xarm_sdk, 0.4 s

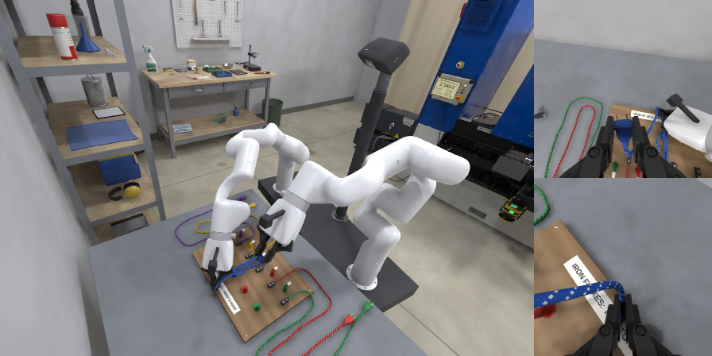R 632 172 42, 31 52 -80, 86 -51 0, 6. L 521 295 287, 65 23 -73, 34 -94 0, 23. Camera 770 698 858, -41 -72 -56, -89 45 8
right.set_servo_cartesian([632.5, 171.8, 42.1, -179.7, -37.3, 59.1])
right.set_gripper_position(57)
left.set_servo_cartesian([521.1, 294.7, 286.5, -179.8, -43.4, 19.5])
left.set_gripper_position(223)

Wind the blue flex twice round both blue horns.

right.set_servo_cartesian([596.6, 213.8, 54.4, -180.3, -38.1, 63.5])
right.set_gripper_position(13)
left.set_servo_cartesian([474.6, 324.4, 297.5, -179.4, -41.9, 23.0])
left.set_gripper_position(0)
